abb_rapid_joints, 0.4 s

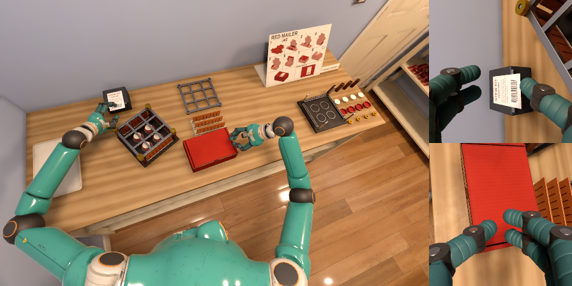R joints 61 39 -15 92 83 -100 26, 512 -114 208, 7 58 -81, 91 30 30, 6, tips 0 -12 146, 12 11 147, -12 11 147. L joints 31 76 -15 96 68 -38 27, 610 436 194, 85 -17 -50, -52 -15 -84, 39, tips 0 29 145, 12 -28 147, -12 -27 147. Torso joints 482. Base. Camera 151 17 974, 41 -5 -91, 6 -99 8
T_ROB_R: MoveAbsJ [61.4,38.7,-14.9,92.4,83.1,-100.4,26.2], vmax, fine, tool0;
T_ROB_R: g_MoveTo 6.2;
T_ROB_R: Set_thumb [0.0,-12.2,145.7];
T_ROB_R: Set_index [11.5,10.9,146.7];
T_ROB_R: Set_middle [-11.5,11.3,147.0];
T_ROB_L: MoveAbsJ [30.6,76.4,-14.7,96.4,68.2,-38.4,26.6], vmax, fine, tool0;
T_ROB_L: g_MoveTo 39.1;
T_ROB_L: Set_thumb [0.0,28.6,145.3];
T_ROB_L: Set_index [11.5,-27.8,146.6];
T_ROB_L: Set_middle [-11.5,-27.4,146.7];
Set_torso [481.6];
Set_base [0.0,0.0,0.0];

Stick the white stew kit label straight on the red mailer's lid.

T_ROB_R: g_MoveTo 6.6;
T_ROB_R: Set_thumb [0.0,-12.5,145.8];
T_ROB_R: Set_index [11.5,11.4,147.0];
T_ROB_R: Set_middle [-11.5,11.2,147.0];
T_ROB_L: MoveAbsJ [38.5,67.0,-15.5,67.9,93.7,-41.5,-8.6], vmax, fine, tool0;
T_ROB_L: g_MoveTo 39.2;
T_ROB_L: Set_thumb [0.0,28.7,145.2];
T_ROB_L: Set_index [11.5,-27.3,146.5];
T_ROB_L: Set_middle [-11.5,-27.5,146.6];
Set_base [-0.1,-0.1,0.0];
